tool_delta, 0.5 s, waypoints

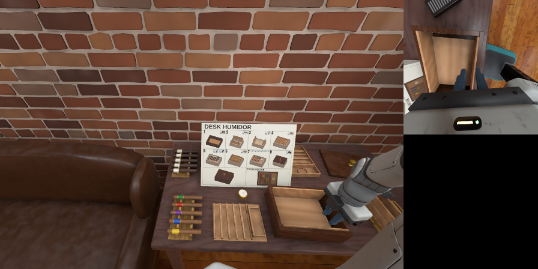R 428 572 263, 0 100 -1, 9 -1 -100, 22. Base. Camera 707, 0 64 77, 100 0 0

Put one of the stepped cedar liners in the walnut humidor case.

R613471499500500434500 B500500499
